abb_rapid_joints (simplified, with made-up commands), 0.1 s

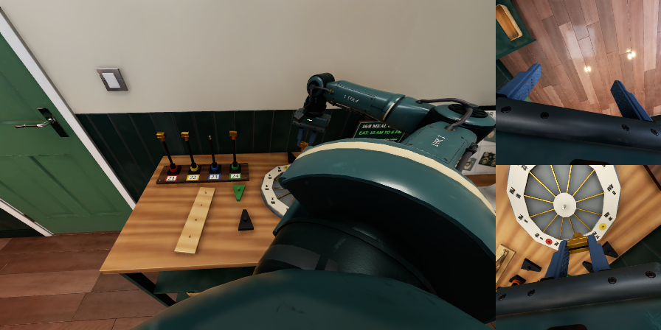R joints 88 113 -85 96 -88 93 -109, 233 -627 222, 1 1 -100, 100 5 1, 30. L joints -31 79 55 122 94 -115 32, 291 438 286, 0 0 -100, -12 99 0, 110. Torso joints 433. Base. Head -53 40. Camera 80 -68 570, 46 -61 -64, -80 -60 0
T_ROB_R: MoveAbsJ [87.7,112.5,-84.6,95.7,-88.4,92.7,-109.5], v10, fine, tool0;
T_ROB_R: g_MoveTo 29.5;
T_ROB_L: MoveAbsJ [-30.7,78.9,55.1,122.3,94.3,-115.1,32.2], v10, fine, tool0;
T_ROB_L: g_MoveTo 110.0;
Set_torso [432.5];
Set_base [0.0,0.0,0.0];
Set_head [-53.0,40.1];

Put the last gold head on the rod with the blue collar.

T_ROB_R: MoveAbsJ [87.1,103.7,-81.1,94.4,-88.4,95.6,-108.4], v400, fine, tool0;
T_ROB_R: g_MoveTo 15.5;
T_ROB_L: MoveAbsJ [-30.6,78.9,55.2,122.2,94.4,-115.3,32.2], v10, fine, tool0;
Set_torso [431.5];
